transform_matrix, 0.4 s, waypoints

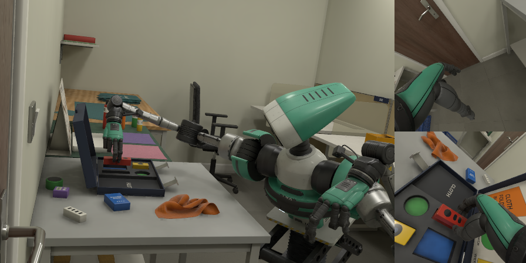R 465 -611 76, -1 0 -100, 54 84 -1, 26, tips 15 27 124, 24 68 125, 7 68 125, -10 43 55, -22 42 51. L 541 328 153, -1 0 -100, -96 27 1, 96, tips 15 12 123, 23 -106 124, 6 -106 125, -10 -40 66, -22 -39 60. Base. Camera 1476 746 541, -72 -67 -19, -69 71 12
right matrix: -0.841 0.541 -0.015 0.465 0.541 0.841 -0.002 -0.611 0.011 -0.010 -1.000 0.076; gripper: 0.026; thumb: 0.015 0.027 0.124; index: 0.024 0.068 0.125; middle: 0.007 0.068 0.125; ring: -0.010 0.043 0.055; little: -0.022 0.042 0.051
left matrix: -0.267 -0.964 -0.006 0.541 -0.964 0.267 -0.002 0.328 0.003 0.005 -1.000 0.153; gripper: 0.096; thumb: 0.015 0.012 0.123; index: 0.023 -0.106 0.124; middle: 0.006 -0.106 0.125; ring: -0.010 -0.040 0.066; little: -0.022 -0.039 0.060
base: 0.000 0.000 0.000

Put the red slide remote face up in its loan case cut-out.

right matrix: -0.835 0.547 -0.057 0.472 0.548 0.837 0.005 -0.603 0.051 -0.027 -0.998 0.050; gripper: 0.011; thumb: 0.019 0.056 0.113; index: 0.022 0.052 0.120; middle: 0.006 0.054 0.120; ring: -0.010 0.042 0.056; little: -0.021 0.042 0.051
left matrix: -0.267 -0.964 -0.007 0.542 -0.964 0.267 -0.002 0.328 0.004 0.006 -1.000 0.153; ring: -0.010 -0.041 0.067; little: -0.021 -0.040 0.061
